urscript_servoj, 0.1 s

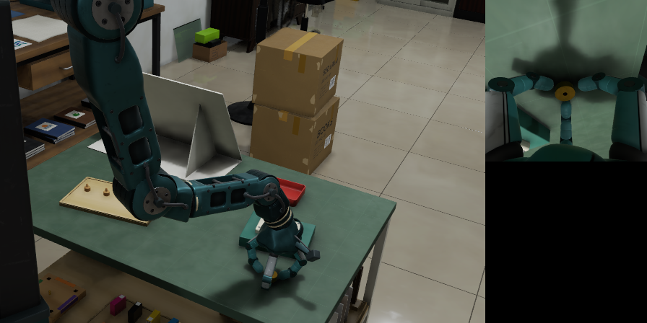R joints 2 7 75 -13 -51 -156, 449 -27 3, -11 4 -99, -93 35 12, 43, tips 0 -30 136, 25 15 136, -25 15 136. Torso joints 831. Base. Camera -297 -812 871, 56 68 -47, 80 -60 7
servoj([0.0325, 0.1187, 1.3156, -0.2313, -0.8962, -2.7198])
rq_move(181)
set_thumb([0.000, -0.030, 0.136])
set_index([0.025, 0.015, 0.136])
set_middle([-0.025, 0.015, 0.136])
set_torso([0.831])
set_base([0.000, 0.000, 0.0000])

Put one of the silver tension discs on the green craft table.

servoj([0.0299, 0.1070, 1.3970, -0.2213, -0.9645, -2.7361])
rq_move(179)
set_thumb([0.000, -0.031, 0.136])
set_index([0.026, 0.015, 0.137])
set_middle([-0.026, 0.015, 0.137])
set_base([0.000, 0.000, -0.0002])
